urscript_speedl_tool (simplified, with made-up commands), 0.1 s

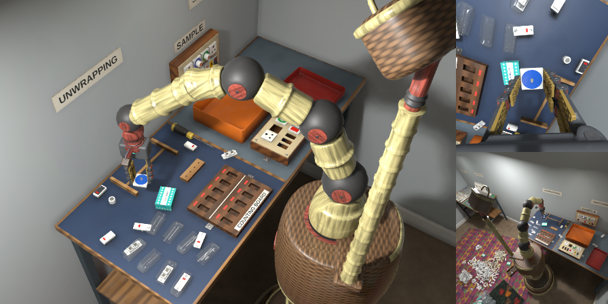R -295 1326 1063, -1 100 -1, -99 -1 17, 47. Base. Camera 1474, 0 75 66, 100 0 0

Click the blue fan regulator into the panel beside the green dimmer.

speedl(in_tool([-0.190, -0.180, -0.004, -0.03, -0.06, 0.20]), a=5)
rq_move(182)
set_base([0.000, 0.000, 0.00])
